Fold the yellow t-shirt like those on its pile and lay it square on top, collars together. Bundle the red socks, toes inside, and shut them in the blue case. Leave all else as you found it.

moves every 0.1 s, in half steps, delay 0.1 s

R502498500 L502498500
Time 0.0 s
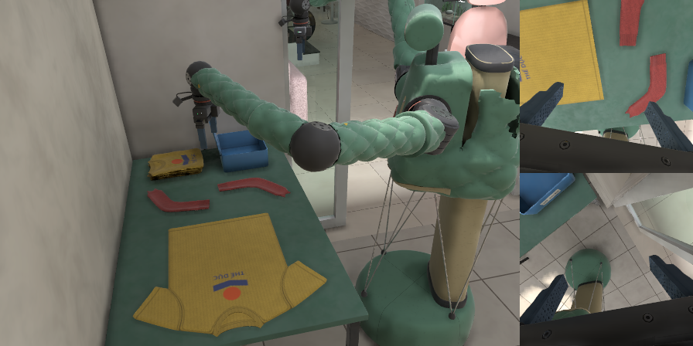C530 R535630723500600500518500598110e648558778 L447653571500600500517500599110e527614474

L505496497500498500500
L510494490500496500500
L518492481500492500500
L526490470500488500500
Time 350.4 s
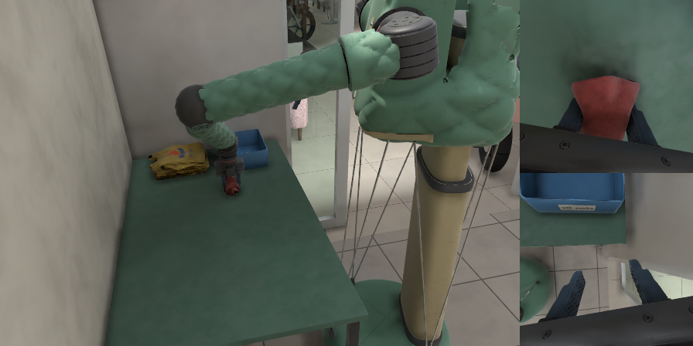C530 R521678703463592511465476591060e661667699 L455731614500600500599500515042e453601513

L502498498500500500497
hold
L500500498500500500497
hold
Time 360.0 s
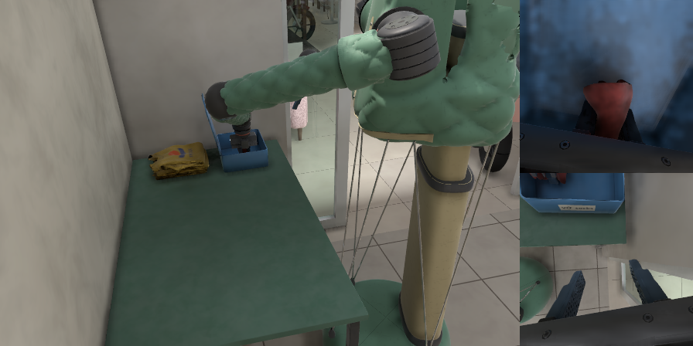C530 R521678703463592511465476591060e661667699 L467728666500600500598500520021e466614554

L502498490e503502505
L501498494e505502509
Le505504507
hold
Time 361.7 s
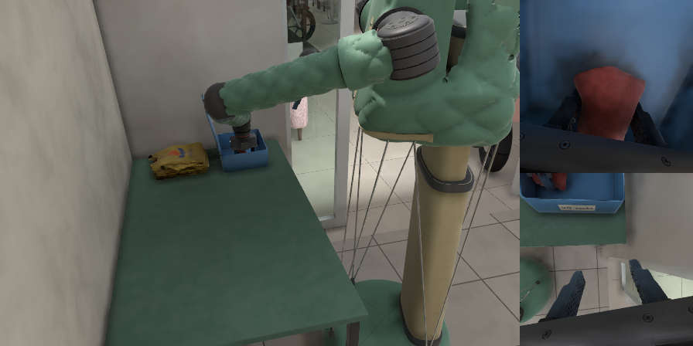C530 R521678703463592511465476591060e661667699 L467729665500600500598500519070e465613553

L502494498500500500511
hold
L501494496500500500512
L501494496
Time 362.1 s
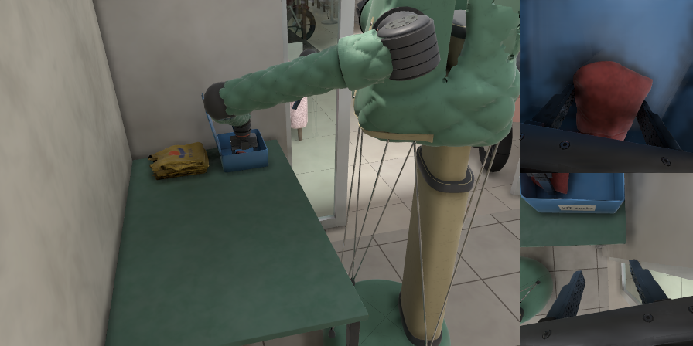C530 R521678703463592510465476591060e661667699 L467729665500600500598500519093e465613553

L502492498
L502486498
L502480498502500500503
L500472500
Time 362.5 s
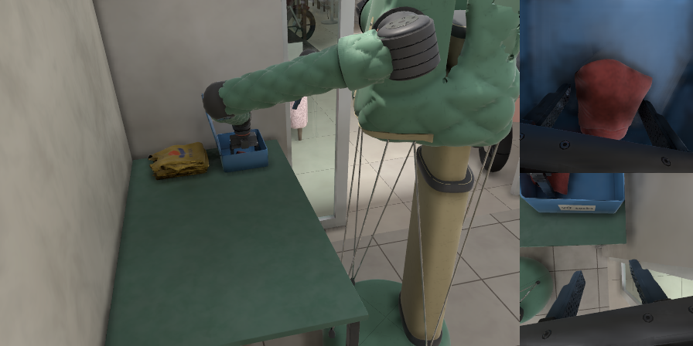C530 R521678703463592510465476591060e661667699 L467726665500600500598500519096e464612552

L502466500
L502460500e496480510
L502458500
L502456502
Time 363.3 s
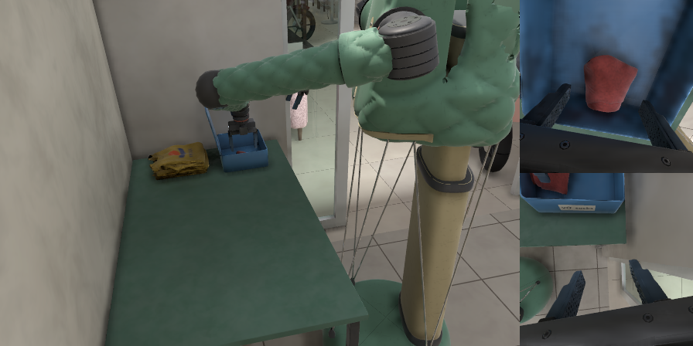C530 R521678703463592511465476591060e661667699 L467710666500600501598500519092e461601551

L499448508e500478514
L499448508500500500497e500478514
L501450508
L501452508500500500497
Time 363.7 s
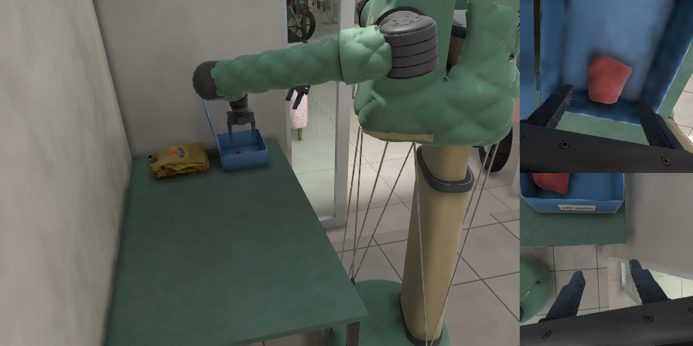C530 R521678703463592510465476591060e661667699 L466699669500600501598500519086e459595551

L501460506
L501470504500500500497
L500482502
L500488500500500500497
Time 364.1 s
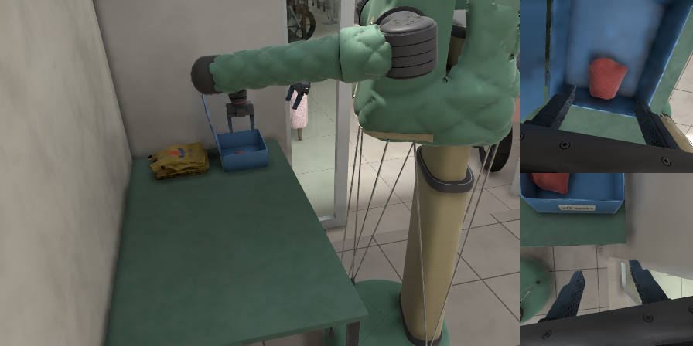C530 R521678703463592511465476591060e661667699 L466693670500600500598500519080e459592552

hold
L502496498500500500497
hold
L502496498500500500497
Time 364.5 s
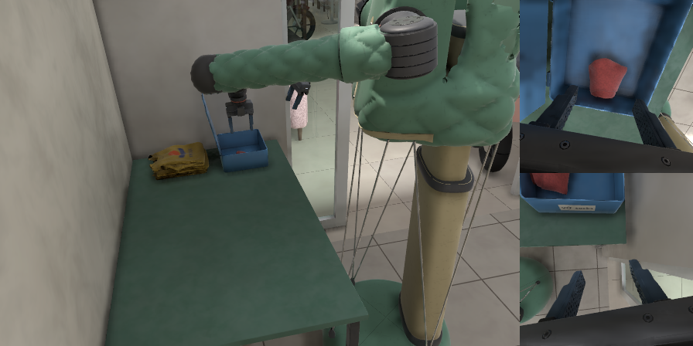C530 R521678703463592511465476591060e661667699 L466692670500600500598500519074e459592552

hold
L503498496500500500497
hold
L500496498500500500497
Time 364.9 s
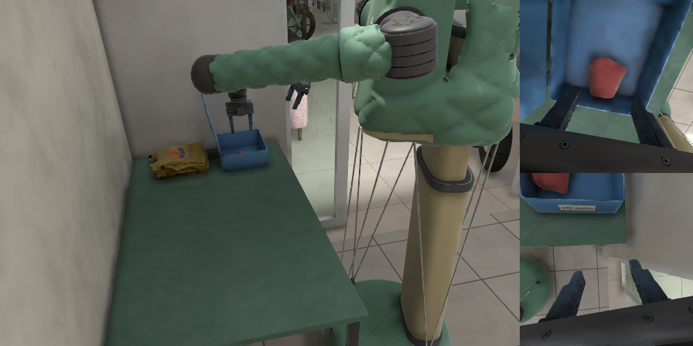C530 R521678703463592511465476591060e661667699 L466692670501600500598499519065e459592552

hold
L502496498500500502497
L503492496502500502500
L502486498504500501497
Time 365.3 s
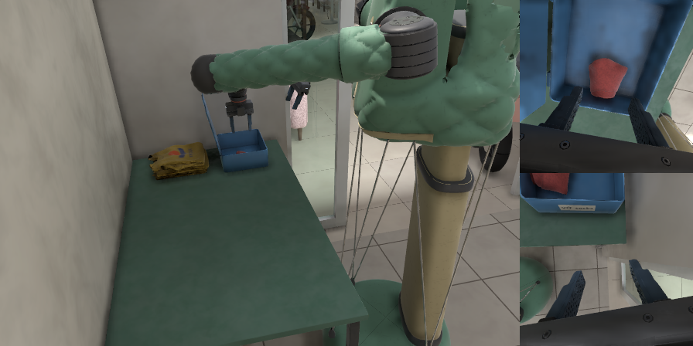C530 R521678703463592510465476591060e661667699 L466692670500600500598500519062e459591552

L500476498506500501500
L500468498506500501497
L500458498508500501500e495482493
L500450498512500502497e492478486
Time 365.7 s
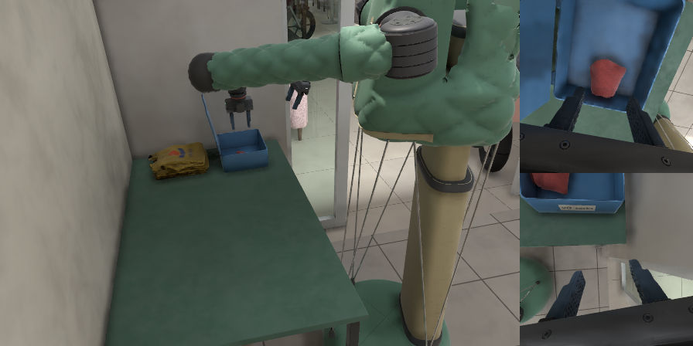C530 R521678703463592511465476591060e661667699 L465684671499600506598500519053e457588548

L500444498514500502500e491478482
L498442498514500502500
L498440500514500502500
L496442499515500505497
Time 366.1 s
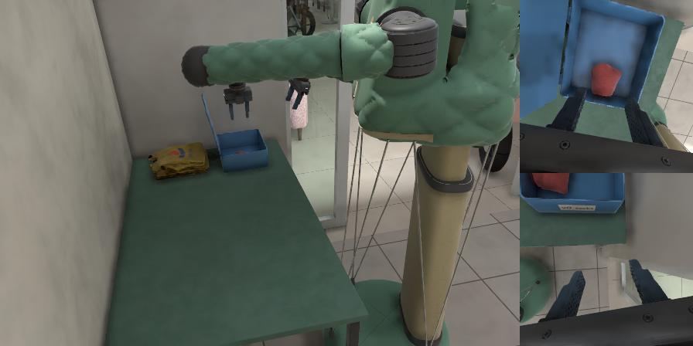C530 R521678703463592511465476591060e661667699 L465674671497599515598500519053e455582541

L498444500516500503500
L498450498514500502500e494488477
L494452499514500502500e495488481
L492456499514500502500e495490481
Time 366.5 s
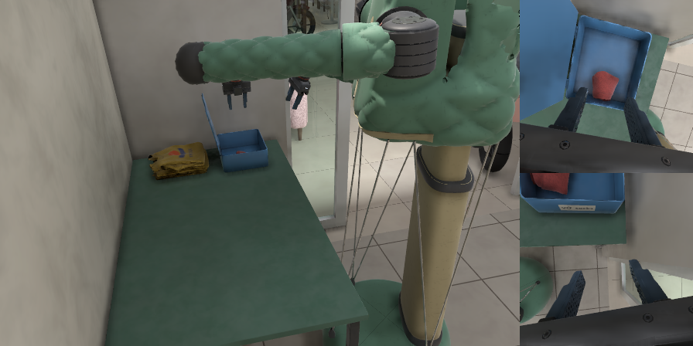C530 R521678703463592511465476591060e661667699 L464663671495596526598500519050e453577535

L485456495516500501500
L481454495516500501497
L473452493516500501500
L471458493516502503496
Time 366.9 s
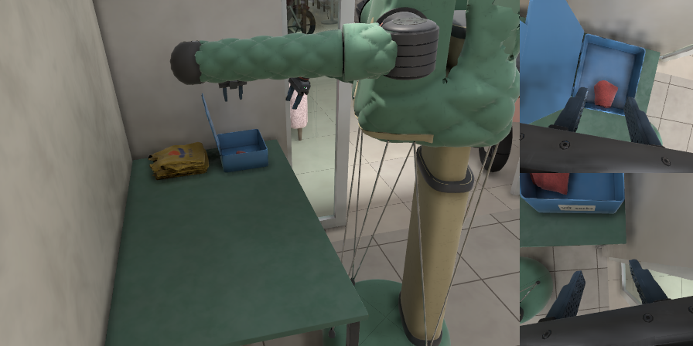C530 R521678703463592511465476591060e661667699 L459653670494593537598499519047e451576526

L467460492518502503500
L467464492518500501500e497506471
L467472492516500499500
L467482494514500500497
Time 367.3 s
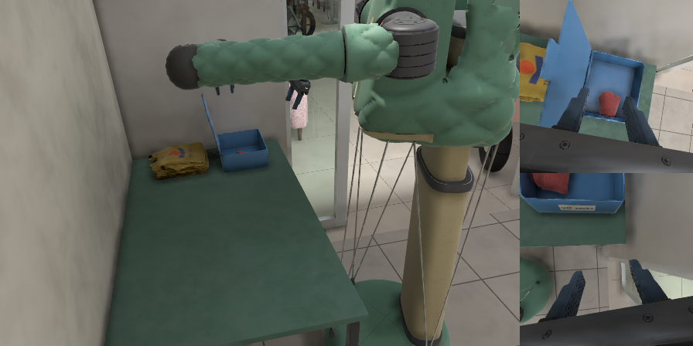C530 R521678703463592511465476591060e661667699 L451646669493587549598497518046e450576518

L465492494514500500500
L465498494514500500500
L461502491514498500500
L459506491514498498500
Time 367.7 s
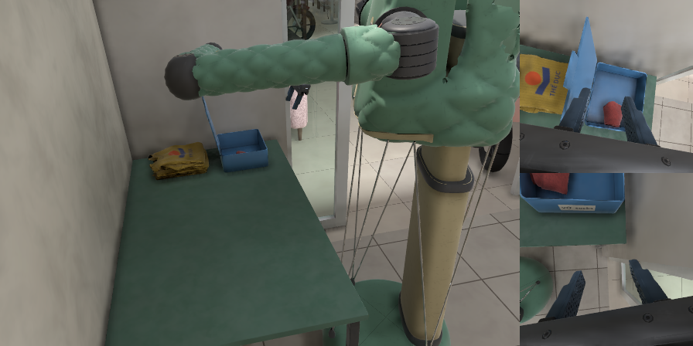C530 R521678703463592510465476591060e661667699 L442646668493581558598495519043e450582511

L455508490514498498500e502532486
L455512490512498500497
L461510493510498500500
L465508494510498500496
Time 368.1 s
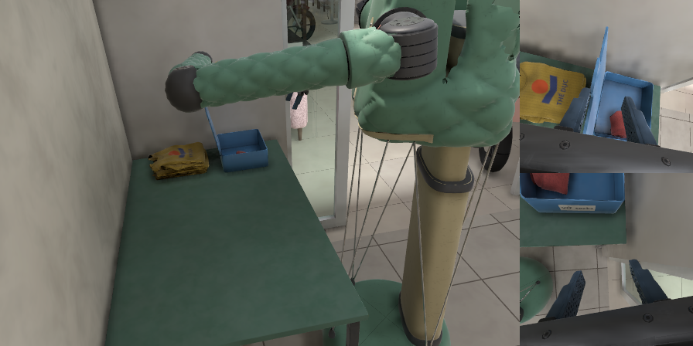C530 R521678703463592511465476591060e661667699 L431649667493575565598492519039e451588507

L474506496508500499500
L483502495506500499500
L493500495
hold
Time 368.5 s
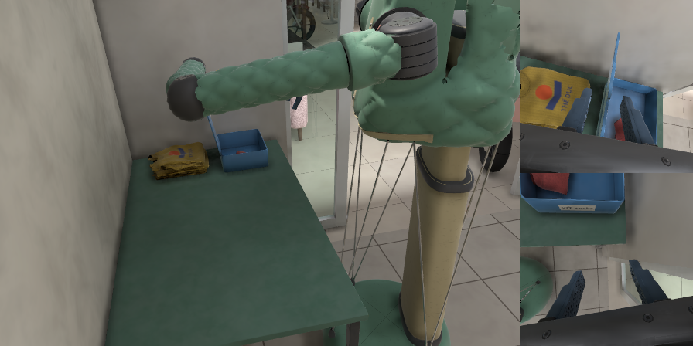C530 R521678703463592511465476591060e661667699 L427650666493573568598491519039e451592505

hold
L504498501
L505500505500500500497
L507502507
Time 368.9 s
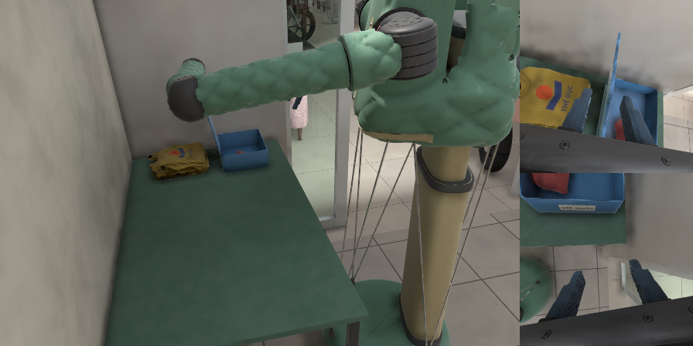C530 R521678703463592511465476591060e661667699 L428651667493573568598491519039e452592505

L507504507
L505506509502498500500
L504508511502498500497
L503510515
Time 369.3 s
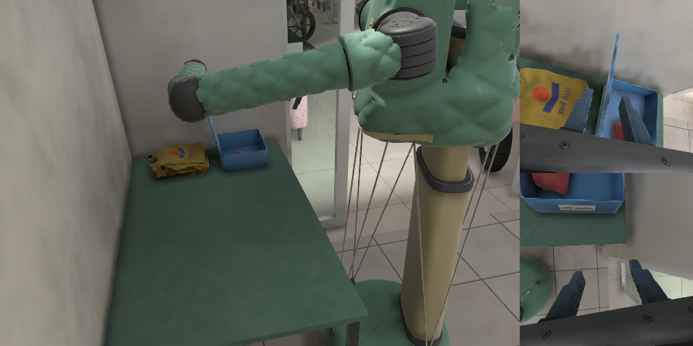C530 R521678703463592511465476591060e661667699 L428653669493573568598491520033e452594508

L503510517500500500497
L501512516
L502512513500500502497e503508527
L505508509e502504523
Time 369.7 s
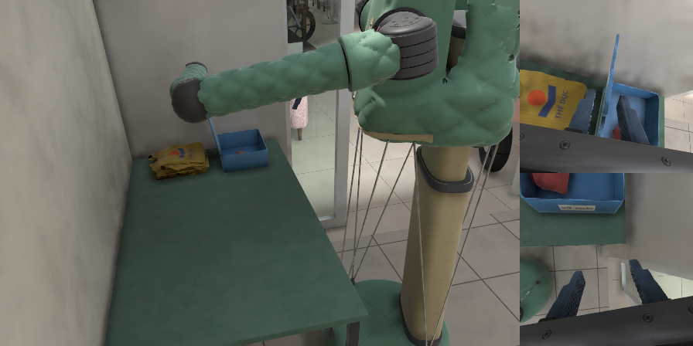C530 R521678703463592511465476591060e661667699 L428656673493573568598491520027e452596512

L505502505500500500497
L508498501500500500500
L510494500499500504497
L512496500499500506500
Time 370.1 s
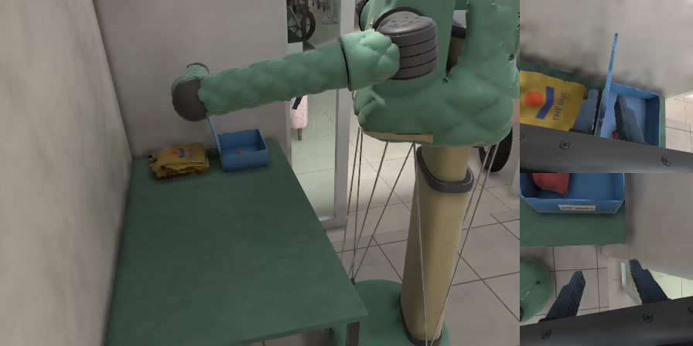C530 R521678703463592511465476591060e661667699 L430657675491573568598493520021e452595513

L514496500499500506497
L518494501499500506500
L520494501499500508500
L522494502498500510500
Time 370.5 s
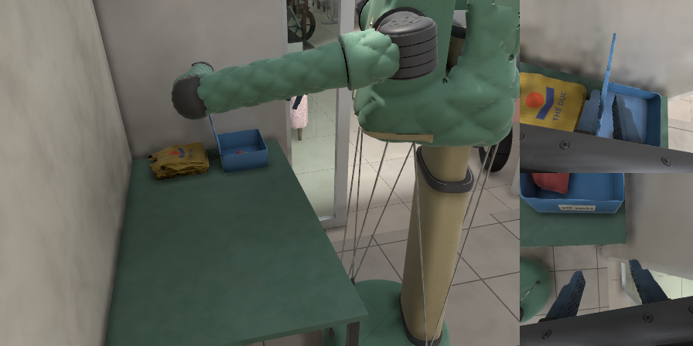C530 R521678703463592511465476591060e661667699 L433657676488573567598499520018e452594514

L524496500498500510500
L524496500499500508500
L524496502499500508497e501498518
L526498503498500510500e501496518
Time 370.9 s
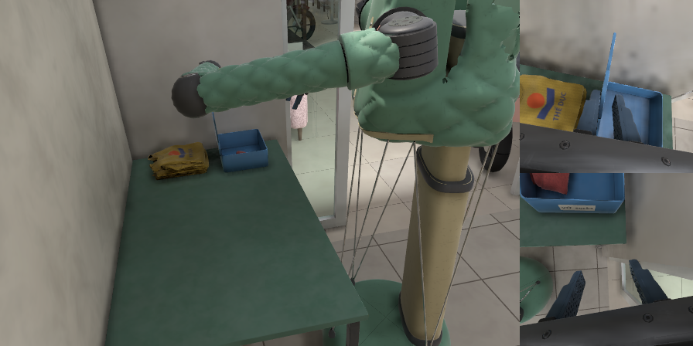C530 R521678703463592511465476591060e661667699 L437656676483573566598504520018e452593515

L526498503498500512500e501498518
L528500503498500512500e501502516
L528500503498500512500
L528500503498500512500
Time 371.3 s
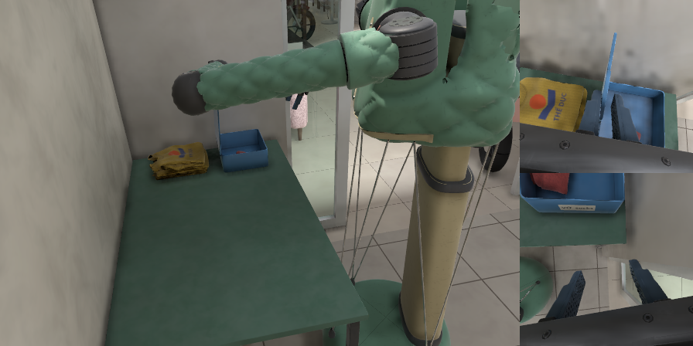C530 R521678703463592510465476591060e661667699 L443657677477572565597514519015e452593517

L526500503498500510500
L528500503498500510500
L526502501498500512500
L526502503498500512500
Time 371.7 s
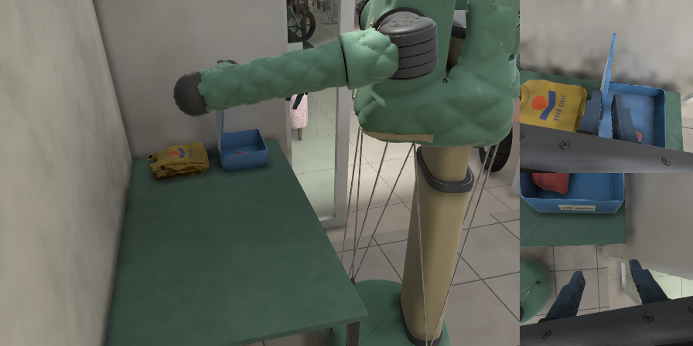C530 R521678703463592511465476591060e661667699 L448658678471571564596522519015e452595520

L524502502498500510500
L522502502498500510500
L522504502498500510500
L518502501499500508500
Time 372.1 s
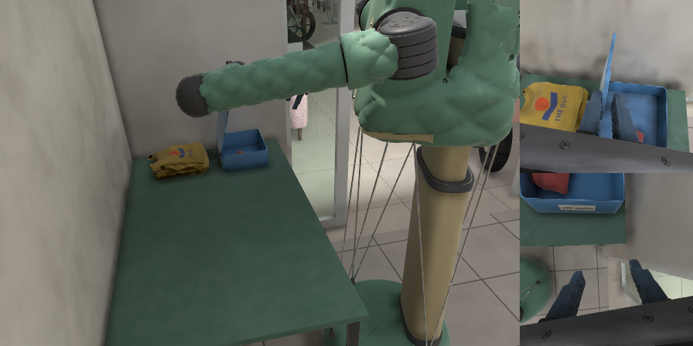C530 R521678703463592511465476591060e661667699 L453659680465570563593530519015e453597522

L514502498e502500513
L509500497500500502500
hold
hold
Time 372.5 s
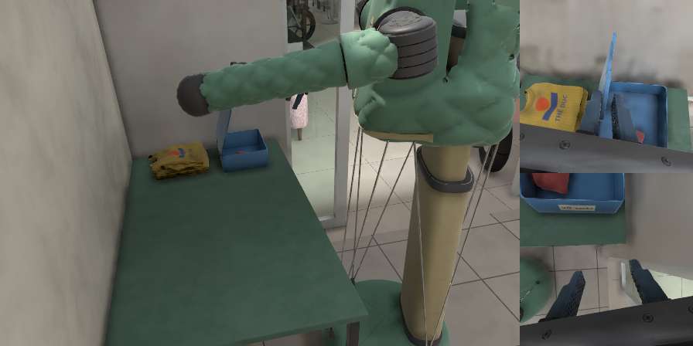C530 R521678703463592511465476591060e661667699 L455660680464569562593532519015e453597523

hold
hold
L507498497500500502500
L511500498499500504500
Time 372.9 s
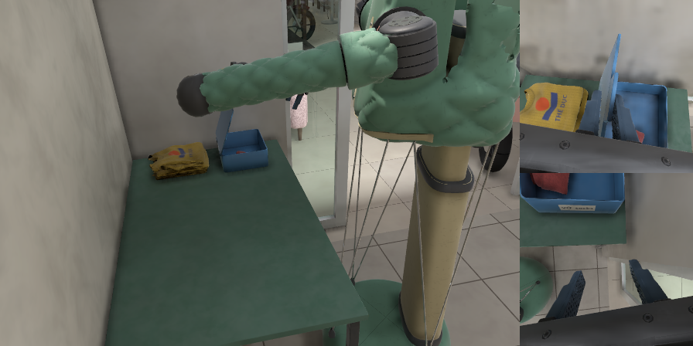C530 R521678703463592511465476591060e661667699 L455660680464569562593532518015e453597523

L516502499499500508500
L520504501498500510500
L524508502498500510500
L524510502498500510500
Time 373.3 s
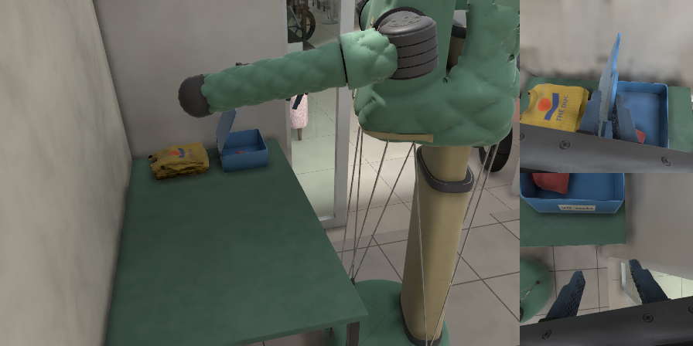C530 R521678703463592511465476591060e661667699 L459662680459568561591538518015e454599526

L526510501498500512500
L528512501498500514500
L530512503497500516500e508510534
L530514503498500514500e508508534
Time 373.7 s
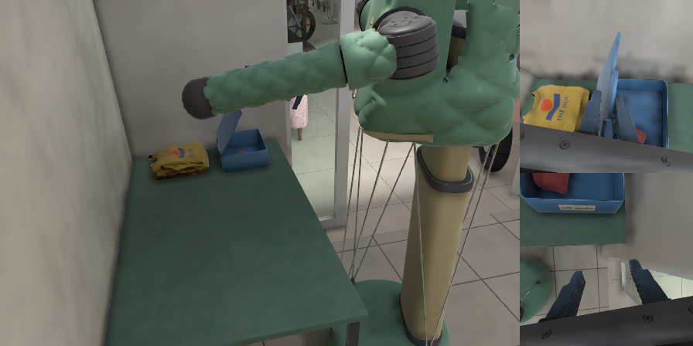C530 R521678703463592511465476591060e661667699 L464665681453564560586547517015e455601530

L528516503498500514500
L526516503498500514500
L528516503498500514500
L526518503498500514500
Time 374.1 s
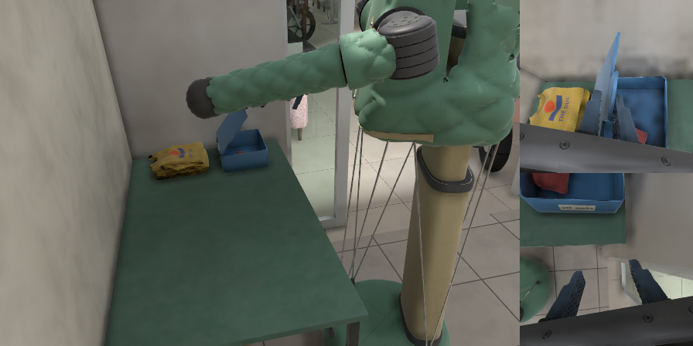C530 R521678703463592511465476591060e661667699 L470669683446560559581557516015e457604536

L524520502497500516500
L526520503497500516500
L526520503498500514500e512512535
L524522500498500514500
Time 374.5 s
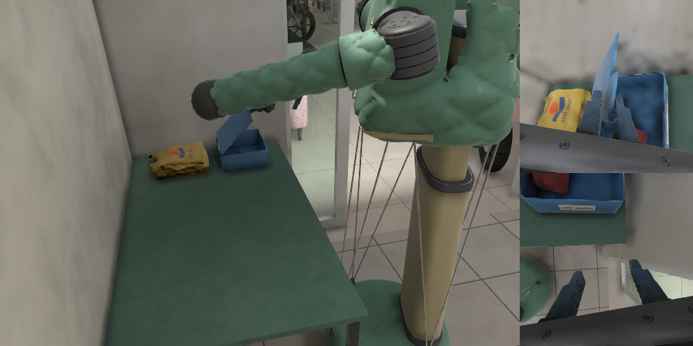C530 R521678703463592511465476591060e661667699 L476675684439554558573567514015e459607542

L522520502498500514500
L522524502498500514500
L520522501498498514500
L520524500498500514500
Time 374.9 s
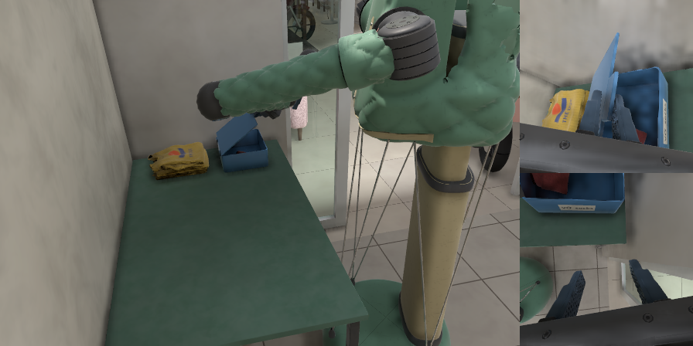C530 R521678703463592511465476591060e661667699 L480680685434550556567573513015e462611547

L518524499498500514500e515512531
L518524501498500514500
L516522503498500514500
L514524500498500514500e522540516
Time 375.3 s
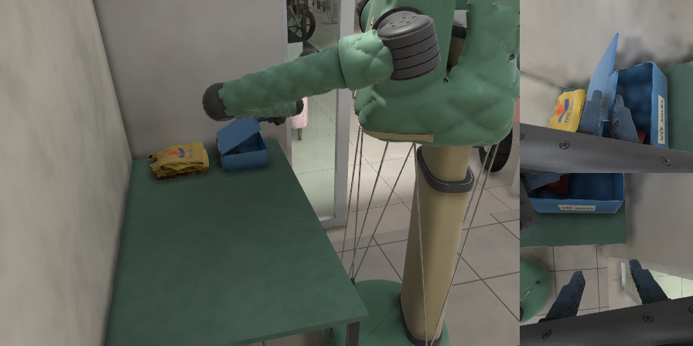C530 R521678703463592510465476591060e661667699 L483687685429543556557581512015e465614553

L516524501498500514500e526558504
L514524498498500512500e523552506
L513522498498500512500e524550504
L513522498498500512500e527556499
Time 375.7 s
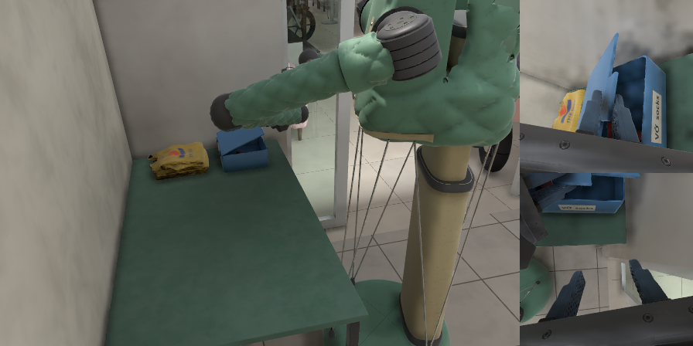C530 R521678703463592511465476591060e660667699 L486692686425538555551586510015e470625553

L510522500498500512500e526552501
L510522500498500512500e526544504
L510518500498500510500e524540504
L508518499498500510500e524538502
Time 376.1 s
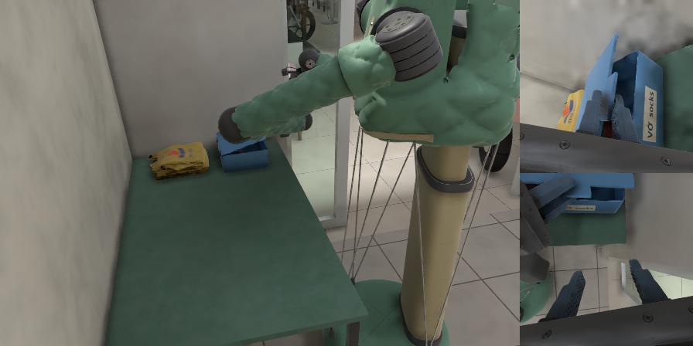C530 R521678703463592511465476591060e660667699 L488697686422532554543590508015e475635552

L507518497498500510500e522534502
L505516497499500508500e520532501
L504514499499500508500e520532500
L504514499499500508500e520530500
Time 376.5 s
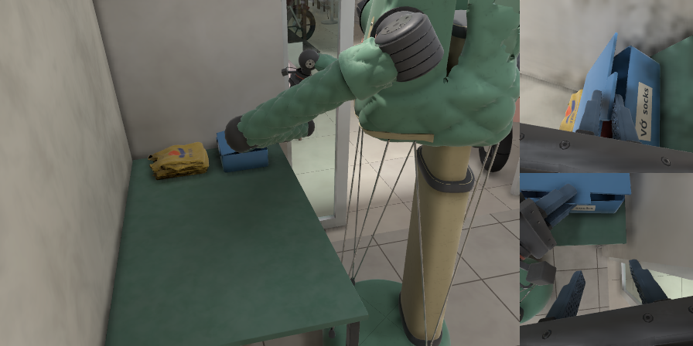C530 R521678703463592510465476591060e660667699 L488702686420528554537593507015e479642551

L504512499501500506500
L502512498499500506500
L502508498499500506500
L502506498499500504500
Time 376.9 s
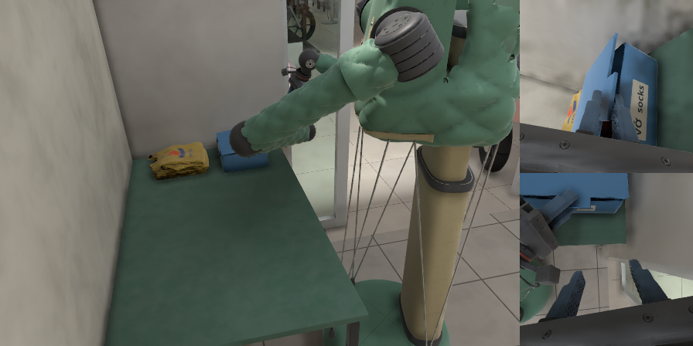C530 R521678703463592511465476591060e660667699 L489705686419524553533594507015e481645552

L502506498499500504500e512514502
L502506498499500504500e515522497
L503504496499500504500e517526493
L503504496e517524495
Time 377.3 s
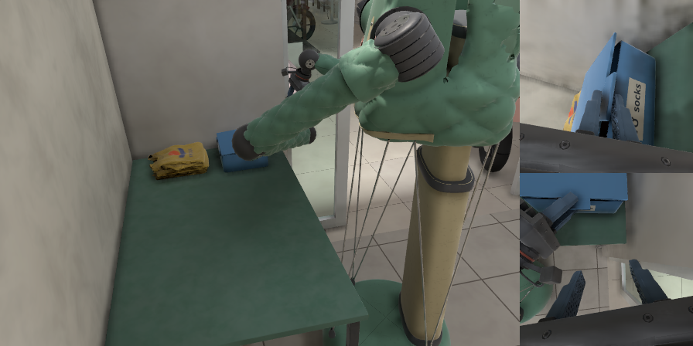C530 R521678703463592510465476591060e660667699 L489707686418523553530595506015e484649550

L502504498500500502500e512514500
L502504498499500504500
L502504498
L502504498500500502500
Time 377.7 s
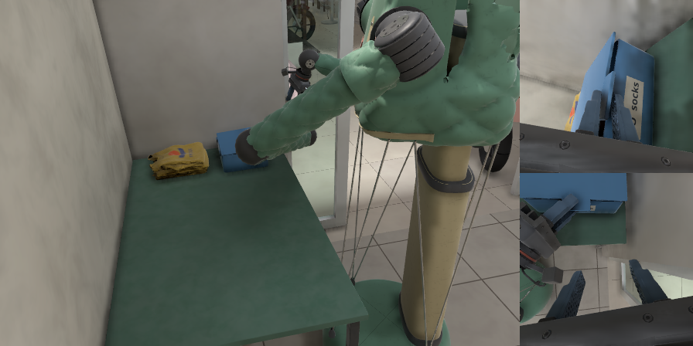C530 R521678703463592511465476591060e660667699 L489708686418521553528596505016e485651550

L502504498500500502500
L502506498
L502506498500500500500
L502504498
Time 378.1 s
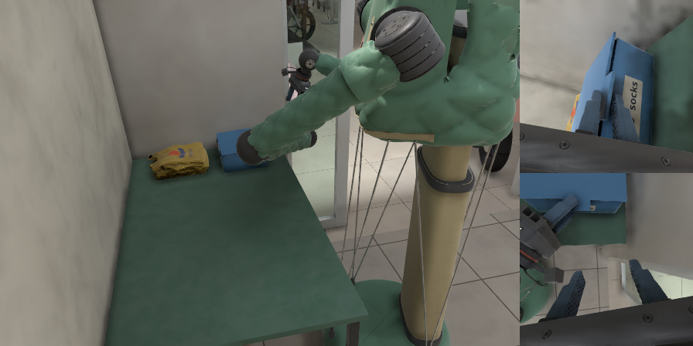C530 R521678703463592511465476591060e660667699 L489709686417519553526596506016e486652551

L502504498500500500500
hold
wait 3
L502502498
L502504498
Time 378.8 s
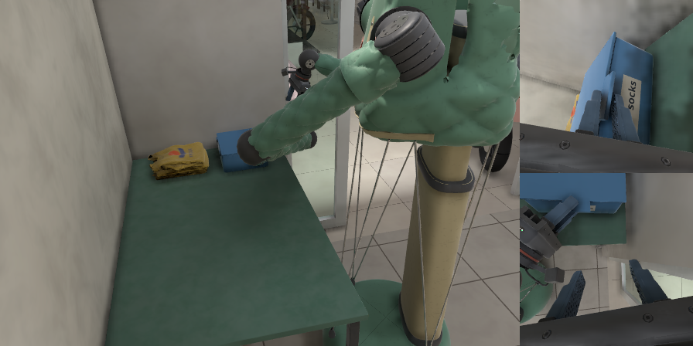C530 R521678703463592511465476591060e660667699 L489710686417519553526596506016e486652551

L502504498
L500504498
hold
L500506498
hold
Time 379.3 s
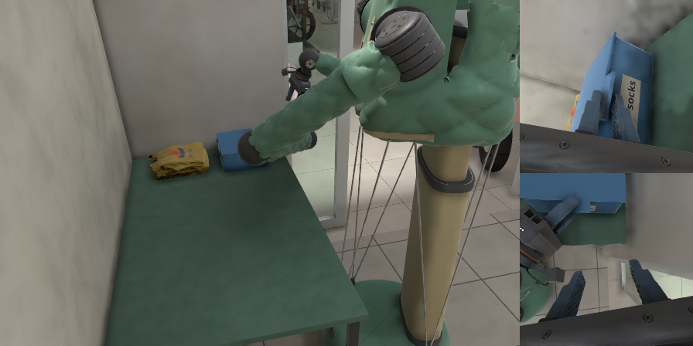C530 R521678703463592511465476591060e660667699 L489710686417518553525597506017e487653551

hold
L500506498498502498500
hold
hold
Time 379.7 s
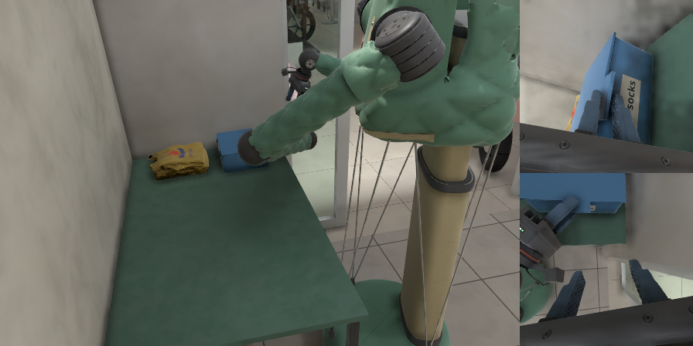C530 R521678703463592511465476591060e660667699 L489710686417518553525597506017e486652551

L502502498498500498505
L502500498498500498511
L503498496
L503494496501500496515
L507494493
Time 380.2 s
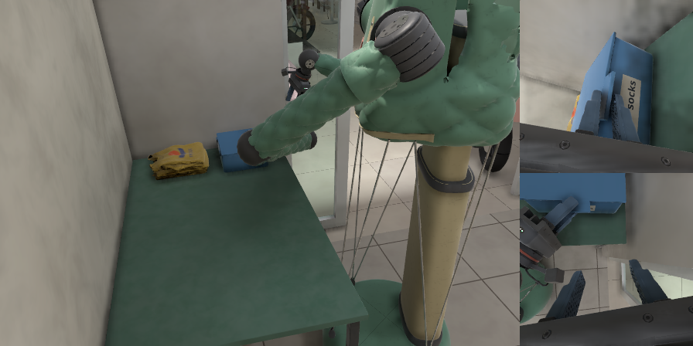C530 R521678704463592510465476591060e660667699 L489710686417518553525597505015e486652550

L514494490500500500518
L521494485
L524494482500500500504e500500500
L522496481
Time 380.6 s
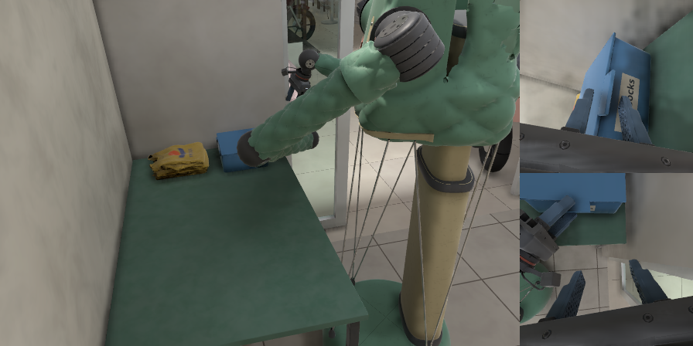C530 R521678703463592511465476591060e660667699 L492709684417519553526597505039e486653549

L522496481
L520496479
L520496477
L519498475
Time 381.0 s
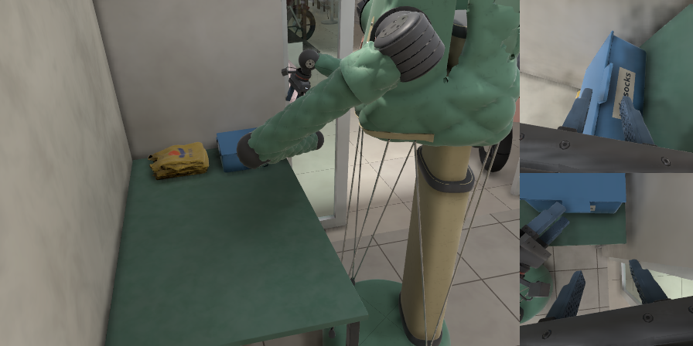C530 R521678703463592510465476591060e660667699 L496709680417519553526596505039e486654547

L519498473500500500503e497502491
L521496471
L519496473500500500504
L517498474
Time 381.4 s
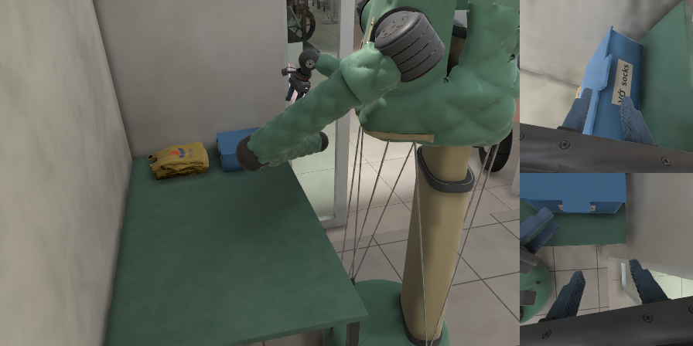C530 R521678703463592510465476591060e660667699 L501709674418519553526596505043e485655543

L514498478
L511496484
L508496489
hold
